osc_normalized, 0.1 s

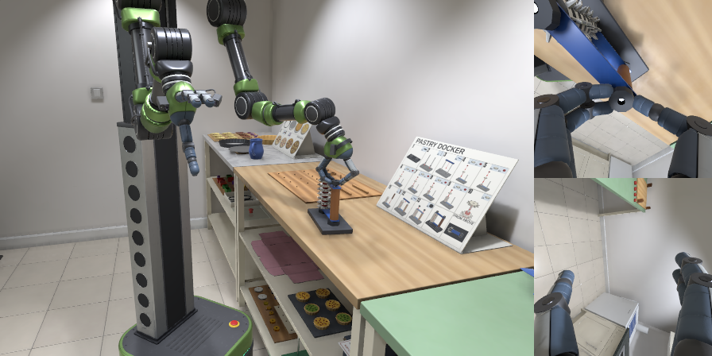R 533 -537 375, 74 -50 -45, 38 -25 89, 126, tips 0 -75 146, 12 74 147, -12 74 147. L 616 30 153, 0 0 -100, 99 -14 0, 20, tips 0 19 129, 12 -19 130, -12 -18 131. Base. Camera 966 -1069 482, -46 85 -26, 88 48 1

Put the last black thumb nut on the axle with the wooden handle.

[0.000, 0.000, 0.000, 0.000, 0.000, 0.000, -1.00, 0.000, 0.000, 0.000, 0.000, 0.000, 0.000, 0.000, 0.000, 0.000, 0.001, -0.003, -0.002, 0.001, 0.001, 0.055, 0.91, 0.000, 0.022, 0.012, 0.000, -0.023, 0.010, 0.000, -0.016, 0.008, 0.000, 0.000, 0.000]
